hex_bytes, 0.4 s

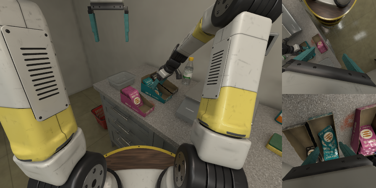R 108 421 714, -34 88 32, -69 0 -72, 79. L -118 104 547, 0 100 0, -100 0 -2, 110. Camera 510, 0 57 82, 100 0 0

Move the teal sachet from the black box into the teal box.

781807674800800800234800800800800800800000
